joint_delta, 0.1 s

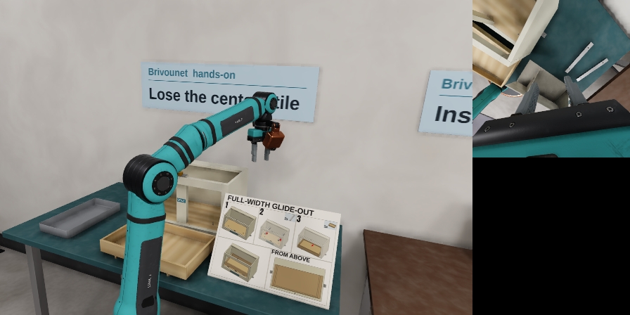R joints 32 2 72 0 106 109, 553 -309 380, -1 0 -100, 63 -77 0, 50. Base. Camera -613 -388 687, 96 15 -26, 16 -99 4

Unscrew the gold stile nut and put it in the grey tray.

B500536500
